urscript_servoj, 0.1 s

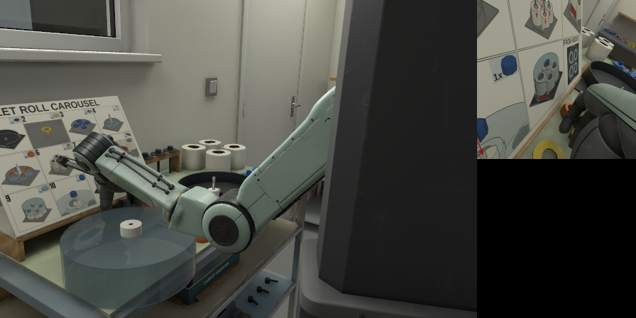R joints -75 32 77 -38 -95 81, 369 597 908, 6 17 -98, 98 -20 3, 31, tips 21 21 131, 21 91 132, 8 53 90, -13 48 80. Torso joints 657. Base. Camera -466 151 1342, 95 14 -27, 16 -99 5
servoj([-1.3089, 0.5655, 1.3494, -0.6626, -1.6634, 1.4169])
rq_move(186)
set_thumb([0.021, 0.021, 0.131])
set_index([0.021, 0.091, 0.132])
set_middle([0.008, 0.053, 0.090])
set_ring([-0.013, 0.048, 0.080])
set_torso([0.657])
set_base([0.000, 0.000, 0.0000])

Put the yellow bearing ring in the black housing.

servoj([-1.3083, 0.5572, 1.3114, -0.6598, -1.6276, 1.4434])
set_ring([-0.014, 0.049, 0.079])
set_base([0.000, 0.000, -0.0001])
